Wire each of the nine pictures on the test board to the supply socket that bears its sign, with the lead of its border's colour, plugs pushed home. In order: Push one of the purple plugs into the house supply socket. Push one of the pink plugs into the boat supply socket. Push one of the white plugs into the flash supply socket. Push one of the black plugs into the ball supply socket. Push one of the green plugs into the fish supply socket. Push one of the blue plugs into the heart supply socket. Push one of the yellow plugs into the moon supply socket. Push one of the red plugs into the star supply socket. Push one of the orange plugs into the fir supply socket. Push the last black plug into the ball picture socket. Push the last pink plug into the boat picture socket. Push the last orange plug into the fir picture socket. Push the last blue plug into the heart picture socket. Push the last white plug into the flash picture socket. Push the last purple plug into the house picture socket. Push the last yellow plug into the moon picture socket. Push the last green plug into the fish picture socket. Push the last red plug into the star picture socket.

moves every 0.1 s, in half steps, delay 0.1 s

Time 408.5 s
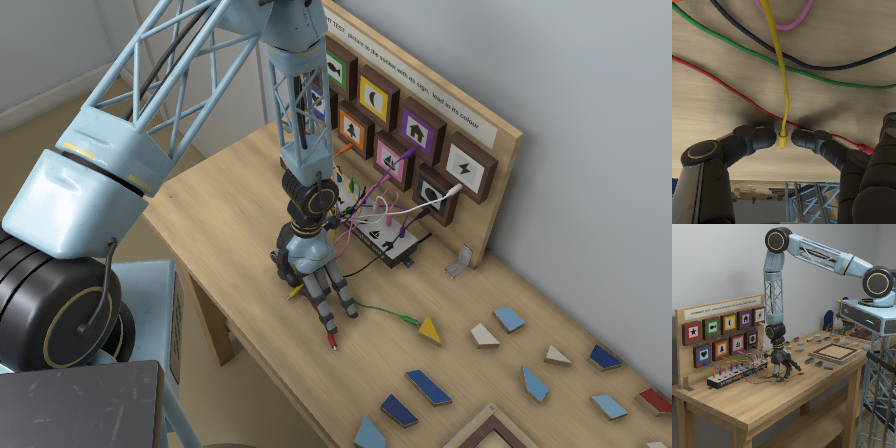C553 R482781426489598481571495429014t500480658i530625657m500517660r470625657e479598441

Rt500504500m500495500
Rt500504500m500495500
Rt500504500m500495500
Rt500499500m500499500
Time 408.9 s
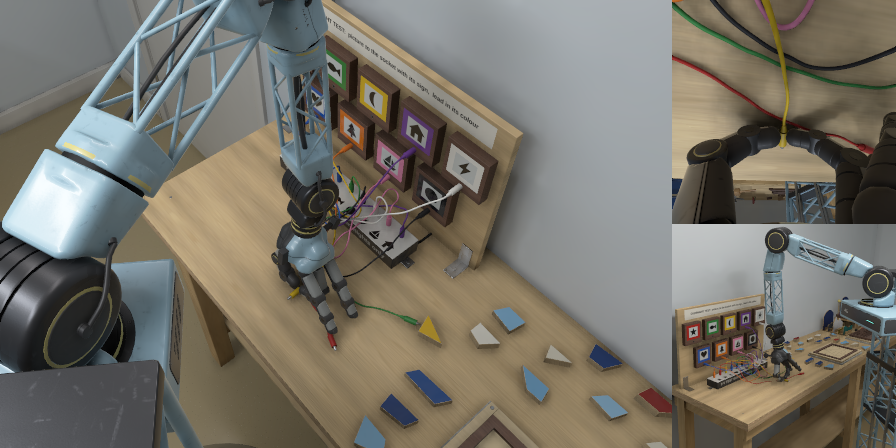C553 R482781426489598481571495429005t500484658i530625657m500512661r470625657e479598441

Rt500502498i500498502m500495497r500499501
Rt500505496i500493506m500490493r500495504
Rt500508495m500487492r500492507
Ri500492506r500493506
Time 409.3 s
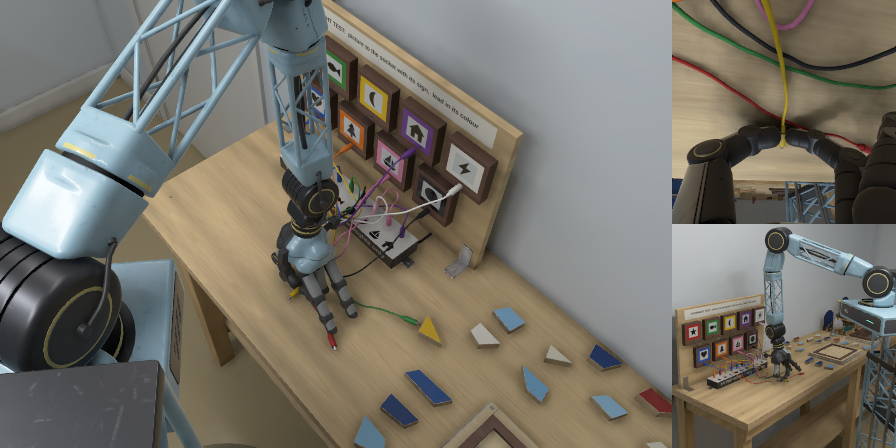C553 R482781426489598481571495429004t500484658i530621661m500511660r470621660e479598441

Rt500509495i500492506m500486492r500492506
Ri500492506r500491506
Ri500492505r500493505
R500496500i500492505r500492505
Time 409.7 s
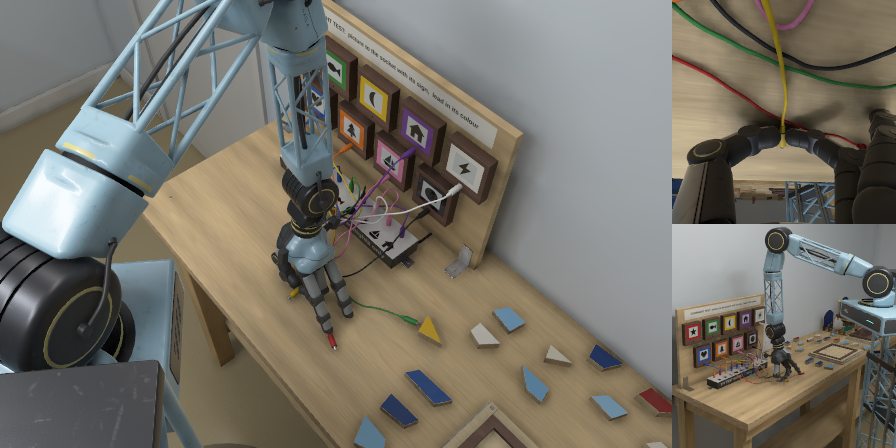C553 R482781426489598481571495429004t500484659i530612667m500511660r470611668e479598441

R500488500i500492505r500492505
R500476500i500492505
R500460500t500509494i500492504r500495503
R500462500
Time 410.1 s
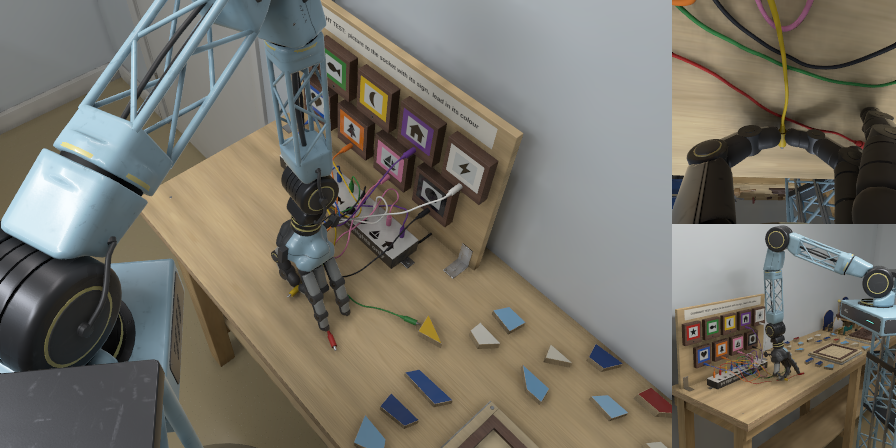C553 R482777426489598481571495429004t500484659i530602673m500511660r470603673e477594440

R500478500i500495502
Ri500495502
hold
hold
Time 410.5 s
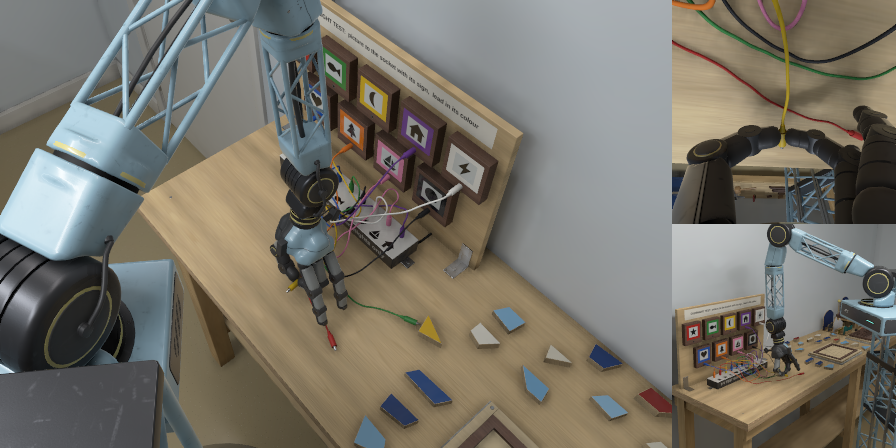C553 R482774426489598481571495429004t500484659i530596675m500511660r470601674e476591440

R491502497498500501500
R480506492497498502500
R468512488496494505500
R458516484494492506500
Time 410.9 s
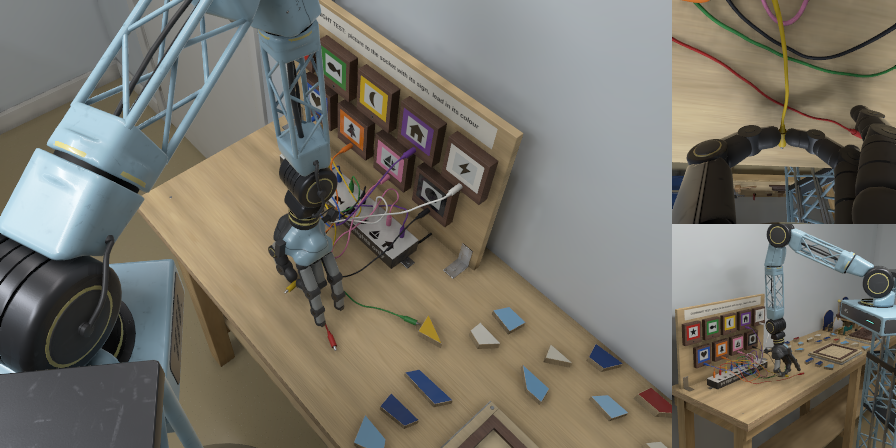C553 R479775425488597480571494430004t500484659i530595676m500511660r470601674e475592441

R457518483493494507500
R463518484493494504500
R470518487495496503500e493522512
R473518489496496505500
